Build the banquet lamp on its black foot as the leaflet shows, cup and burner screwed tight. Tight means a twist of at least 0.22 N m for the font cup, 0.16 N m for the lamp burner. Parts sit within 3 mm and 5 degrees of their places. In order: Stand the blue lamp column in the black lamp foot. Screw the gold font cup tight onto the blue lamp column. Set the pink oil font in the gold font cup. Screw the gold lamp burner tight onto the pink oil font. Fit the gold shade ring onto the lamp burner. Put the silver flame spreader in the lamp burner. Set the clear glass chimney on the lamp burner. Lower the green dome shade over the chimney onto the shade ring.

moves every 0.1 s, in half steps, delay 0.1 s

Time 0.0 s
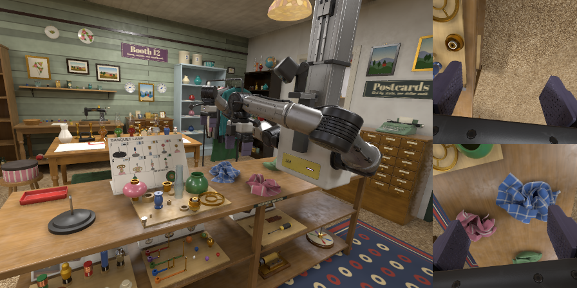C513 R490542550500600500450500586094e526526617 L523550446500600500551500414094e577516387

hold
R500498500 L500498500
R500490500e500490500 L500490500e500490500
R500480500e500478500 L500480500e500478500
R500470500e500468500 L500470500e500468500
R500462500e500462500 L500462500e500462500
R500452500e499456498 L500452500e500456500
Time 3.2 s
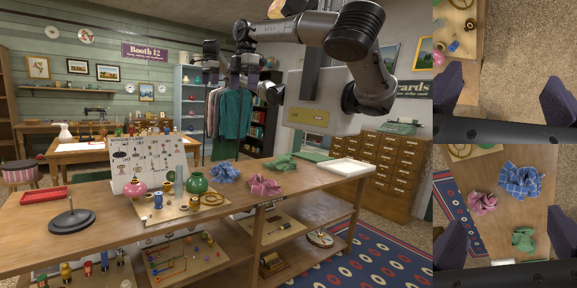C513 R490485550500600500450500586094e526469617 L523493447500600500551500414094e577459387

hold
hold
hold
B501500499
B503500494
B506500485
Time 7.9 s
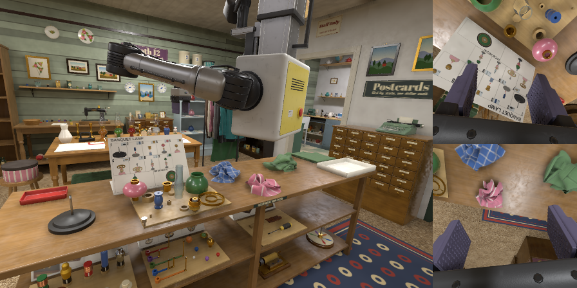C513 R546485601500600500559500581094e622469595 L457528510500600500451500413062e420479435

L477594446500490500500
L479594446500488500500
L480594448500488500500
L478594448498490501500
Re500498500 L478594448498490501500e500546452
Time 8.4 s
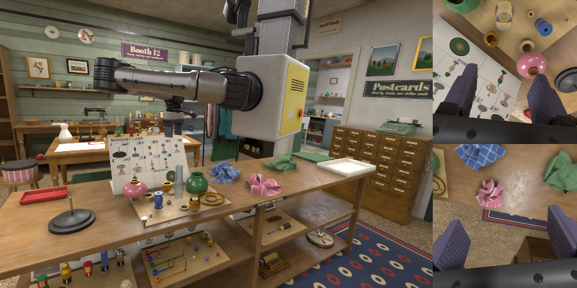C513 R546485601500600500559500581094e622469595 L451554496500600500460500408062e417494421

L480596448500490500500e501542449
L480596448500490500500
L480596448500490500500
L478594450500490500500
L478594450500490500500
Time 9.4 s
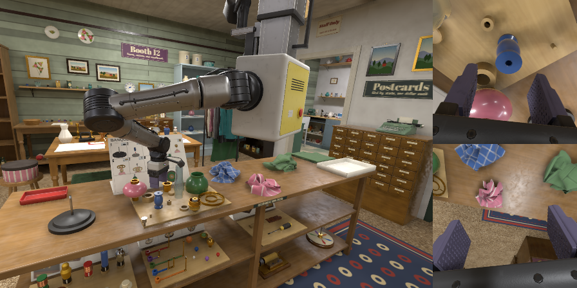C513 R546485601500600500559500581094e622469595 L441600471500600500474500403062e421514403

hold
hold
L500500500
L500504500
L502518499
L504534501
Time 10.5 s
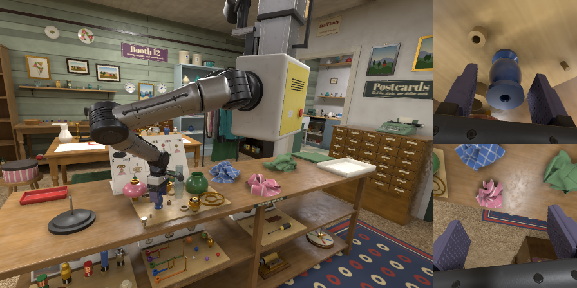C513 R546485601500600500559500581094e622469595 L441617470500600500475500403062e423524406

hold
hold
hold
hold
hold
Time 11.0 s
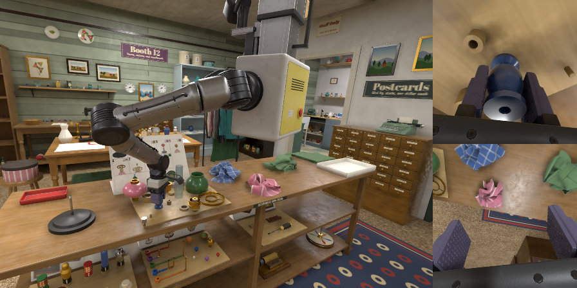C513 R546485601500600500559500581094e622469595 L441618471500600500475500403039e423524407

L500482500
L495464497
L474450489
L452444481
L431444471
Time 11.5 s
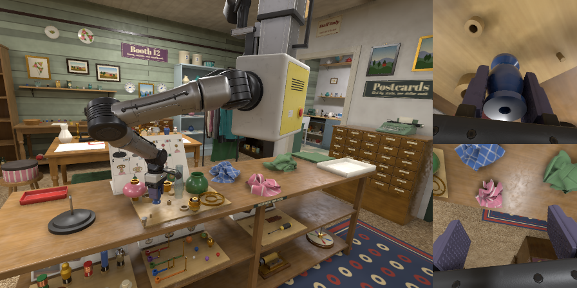C513 R546485601500600500559500581094e622469595 L436609468500600500475500403039e422517401

L416450465
L409456461e503456455
L407458462e503460463
L407460462e505470469
L407462462e506478473
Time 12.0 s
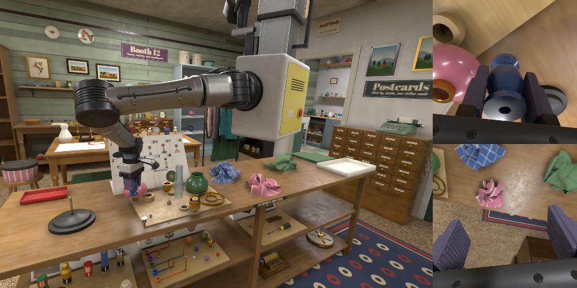C513 R546485601500600500559500581094e622469595 L414597459500600500475500403039e423508392

L407462462e506480477
L407462462e504482484
L407464462e501486491
L406466460e502488493
L409472463e499492502
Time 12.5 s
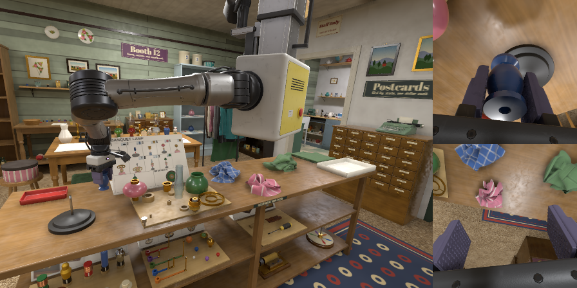C513 R546485601500600500559500581094e622469595 L386587448500600500475500403039e424503386

L419480466e495496512
L440494476
L464506486
L486510494
hold
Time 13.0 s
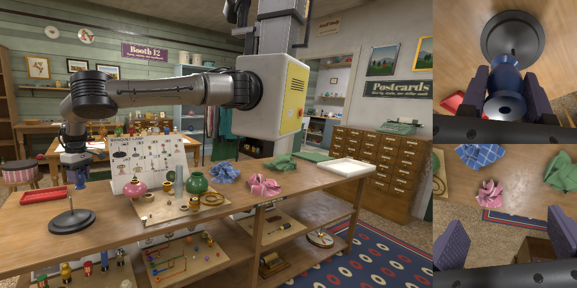C513 R546485601500600500559500581094e622469595 L373586442500600500475500403039e423503389

hold
hold
L488504493
L473510487
L468514485
L468518485
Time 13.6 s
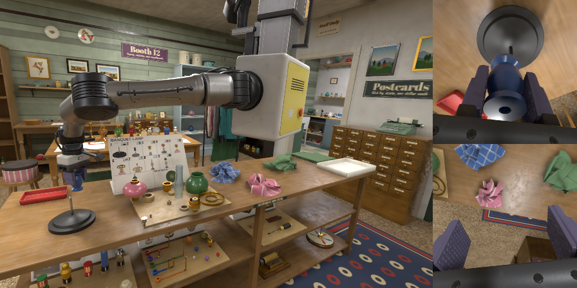C513 R546485601500600500559500581094e622469595 L370587441500600500475500403039e423504390

L478520490
L488518495
L495516497
L500514500
L500514500
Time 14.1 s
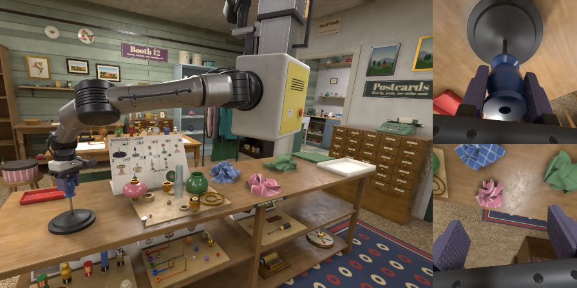C513 R546485601500600500559500581094e622469595 L365592438500600500475500403039e422508394

L500516500
L500512500
hold
hold
hold
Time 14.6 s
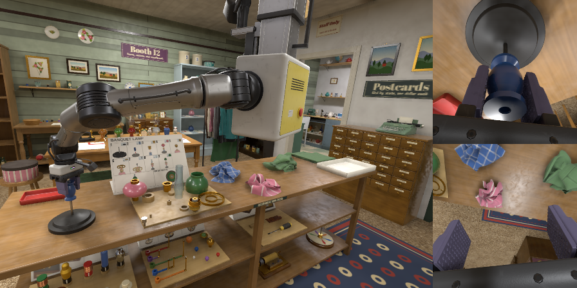C513 R546485601500600500559500581094e622469595 L365595438500600500475500403039e422510395

L500512500502500499500
L500528500
L500548500
L499558502e499530530
L498556501
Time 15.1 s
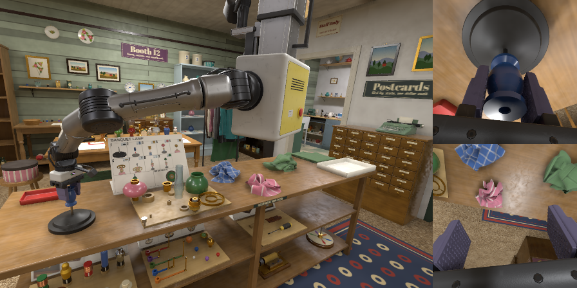C513 R546485601500600500559500581094e622469595 L365603438501600501475501403039e422514397

L498544501
L498530501
L500520500
L500510500
hold
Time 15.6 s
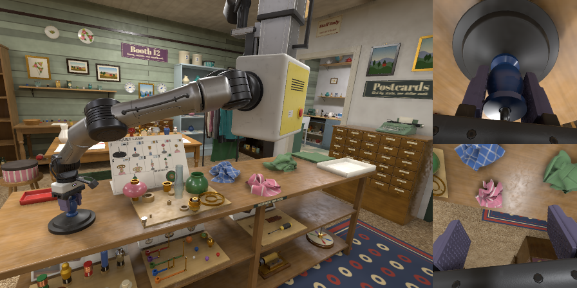C513 R546485601500600500559500581094e622469595 L365612438500600501475501403039e423520403

hold
L500502500500500500515
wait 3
L500502500
hold
hold
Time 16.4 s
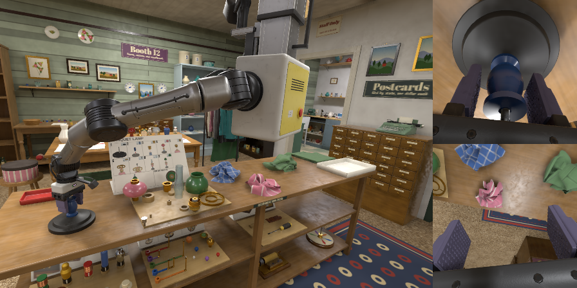C513 R546485601500600500559500581094e622469595 L365613438500600501475501403054e423521403

hold
L500484500
L500466500
L498450499
L500444500500500500520
L504448505
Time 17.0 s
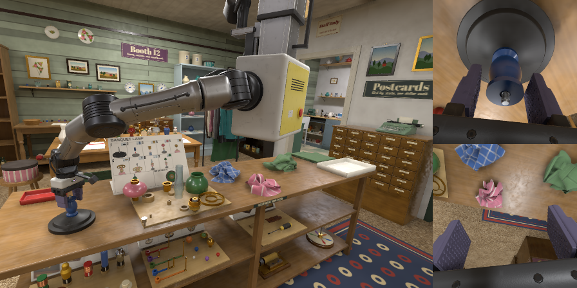C513 R546485601500600500559500581094e622469595 L365605438500600501475501403054e422514398

L512454511
L530462530e498468486
L551468549e496468493
L566476566
L572480570
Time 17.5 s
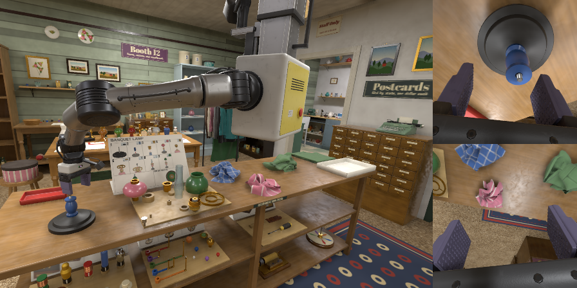C513 R546485601500600500559500581094e622469595 L373594447500600501475501403074e422507394

L575484573
L575486575e491488526
L575490575
L575494575
L575496575
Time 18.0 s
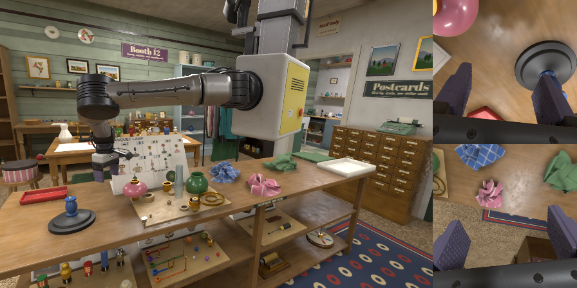C513 R546485601500600500559500581094e622469595 L393590467500600501475501403074e420505401

L575496575
L575498573e492500555
L575502573498500501500
L575504575
L577508575
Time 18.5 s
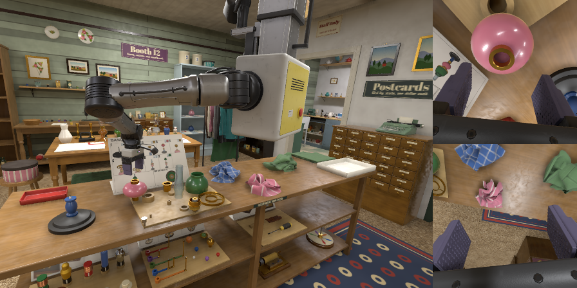C513 R546485601500600500559500581094e622469595 L414589487499600500475500403074e418506416

L575514575e502514577
L573520574
L570532571
L567546563
L553560551
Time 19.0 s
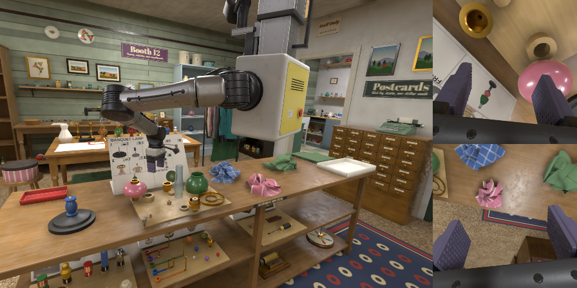C513 R546485601500600500559500581094e622469595 L434596506500600500475500403074e421514437

L536566537e522542552
L520558519
L509540508
L501522502
hold
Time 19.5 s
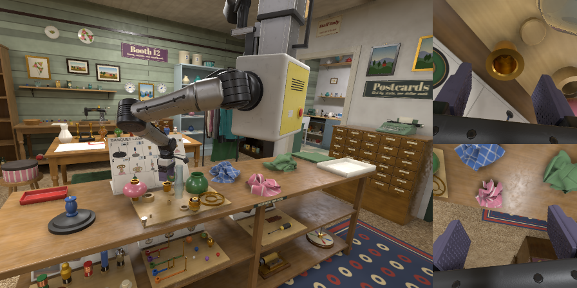C513 R546485601500600500559500581094e622469595 L441610513500600500475500403074e425522445

L500500500
hold
L499502498
L502512499
L504526499
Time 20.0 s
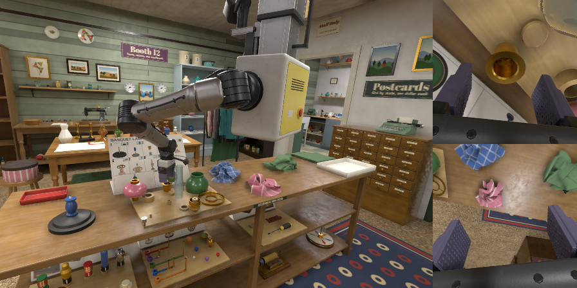C513 R546485601500600500559500581094e622469595 L441610513500600500475500403074e425522445

L504538499
L501544498500500500467
L500540500
L500530500
hold
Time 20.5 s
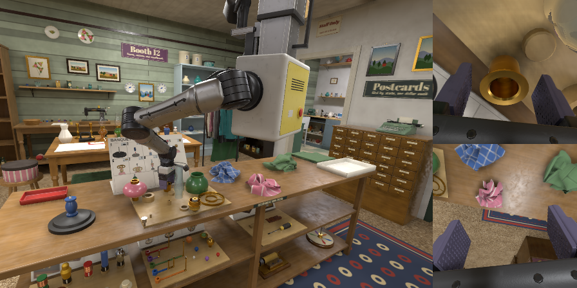C513 R546485601500600500559500581094e622469595 L441621513500600500475500403074e429529447

L500504500
Le499494504
hold
hold
hold
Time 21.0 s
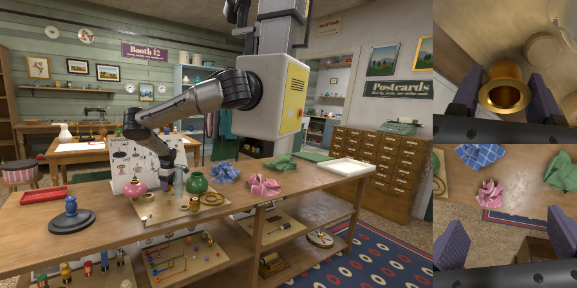C513 R546485601500600500559500581094e622469595 L441622513500600500475500403051e429529447

L500482500500500500490
L500458500
L496430499
L493410496499498498500e475444480
L483402484499492498500e473440466
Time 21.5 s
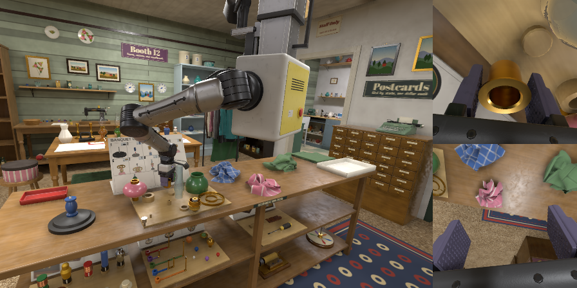C513 R546485601500600500559500581094e622469595 L441611513500600500475500403051e425521444

L470406471500484500500e473440454
L455422455500476500500e476446442
L443436444500470500500
L434454434500466500500
L428470430500464500500
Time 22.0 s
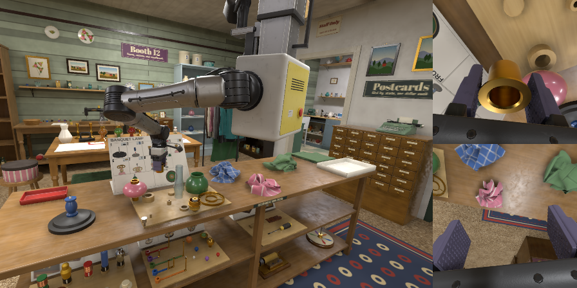C513 R546485601500600500559500581094e622469595 L432591504500600500492500400051e419509431

L428482428499462498500
L426488429500462500500e500484431
L425494427498462501500e503486434
L423496425498462501500e506494438
L425500425500462500500e509496439
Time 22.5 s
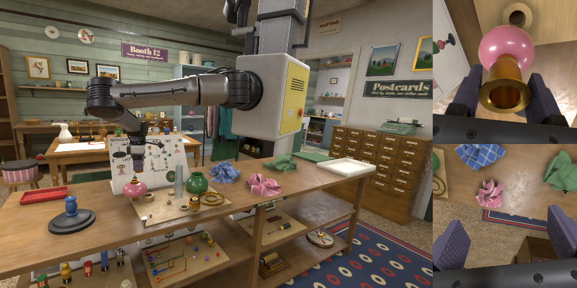C513 R546485601500600500559500581094e622469595 L410586482500600500530500405051e419505407

L425500427500462500500e509496447
L425500427500462500500e509494453
L425500427500462500500
L425500427501462502500
L425502427499462502500
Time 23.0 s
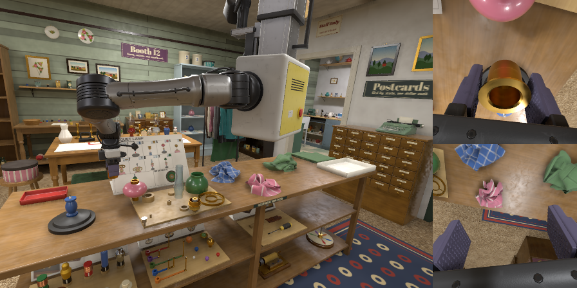C513 R546485601500600500559500581094e622469595 L390586462501600500562500422051e422505395

L425504427498464501500
L426506429500466500500e506502486
L431510431500470500500e503504495
L438512440501476502500e502508499
L456518459501484502500
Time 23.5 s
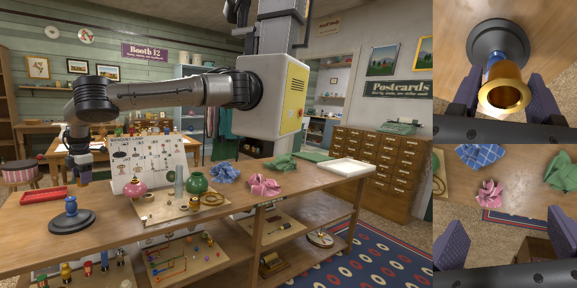C513 R546485601500600500559500581094e622469595 L370588443501600500583500445051e423507392

L476518476500490500500
L489512491
hold
hold
hold
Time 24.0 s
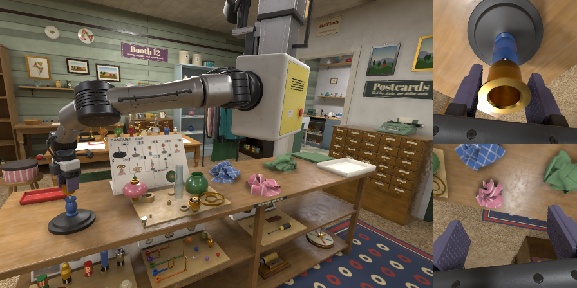C513 R546485601500600500559500581094e622469595 L365592438500600500587500450051e423509393

L501508502
L501516502498500501500
L502518501
L501514502
L500514500
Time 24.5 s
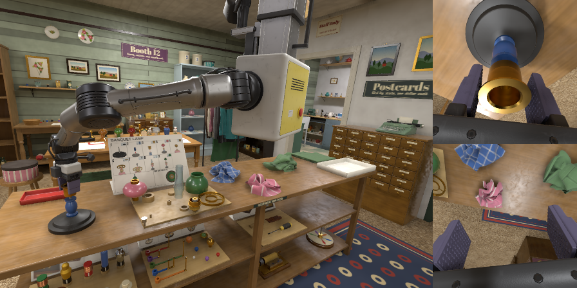C513 R546485601500600500559500581094e622469595 L366595438500600499587500450051e423510394

L500514500
hold
hold
L498502501500542500500
L498502501500584500500
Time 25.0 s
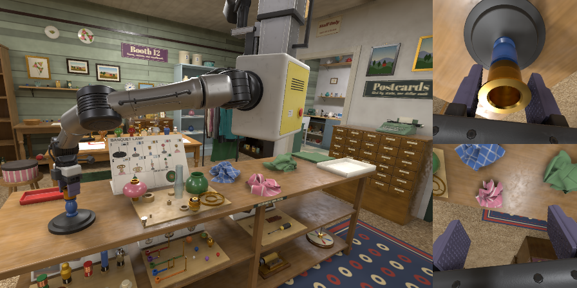C513 R546485601500600500559500581094e622469595 L366597438500600499580500440051e423512395

L501502502500602500500e500500500
L501502502500604500500
L501502502500602500500
L501502502500602500500e500502500
L501502502500604500500
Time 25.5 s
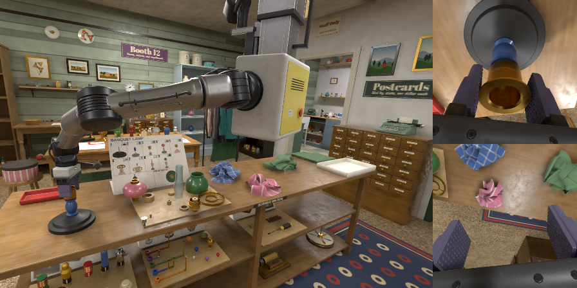C513 R546485601500600500559500581094e622469595 L366597438500600500498500400051e423512395

L501502502500604500500
L501504502499604498500e499502504
L500504500499602498500
L501504502500602500500
L500504500500602500500e499502502
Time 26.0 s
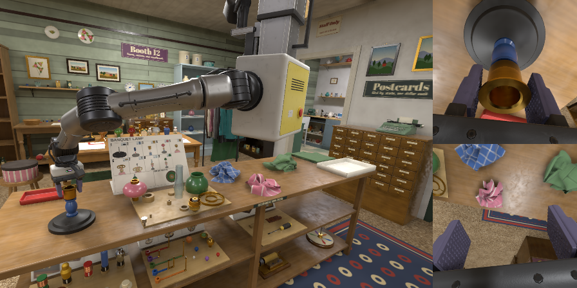C513 R546485601500600500559500581094e622469595 L366597438500600500417500445051e423513394

L500504500500602500500
L500504500500602500500
L500504500500602500500
L500504500500602500500e499502502
L500504500500602500500
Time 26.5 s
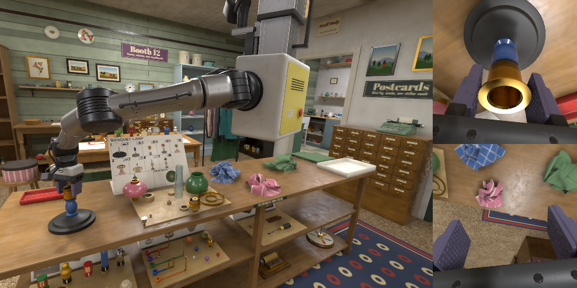C513 R546485601500600500559500581094e622469595 L366597438500600500407500536051e423513394

L500504500500602500500
L500504500498602501500
L500504500498602501500e497500505
L500504500500604500500
L500504500499604498500
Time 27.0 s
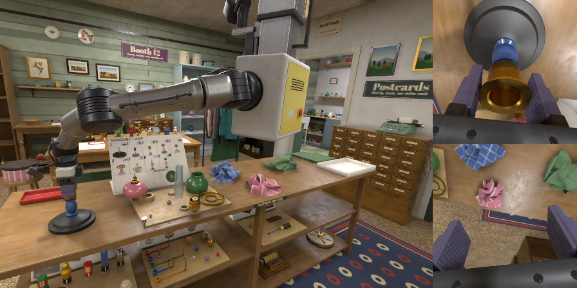C513 R546485601500600500559500581094e622469595 L365597438499600500476500597051e423513394

L500504500498602499500
L500504500498596501511e497500505
L500504500498560501500
hold
hold
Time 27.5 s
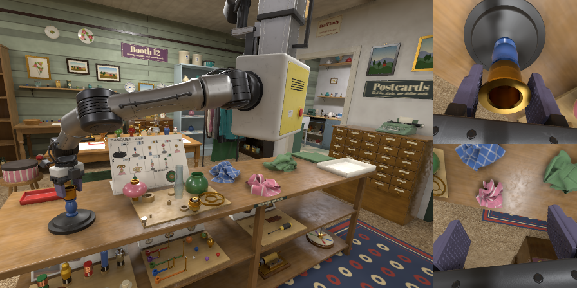C513 R546485601500600500559500581094e622469595 L366597438500600500540500592051e423513394

hold
L499500498500500500500
hold
hold
hold
L500500500500454500500
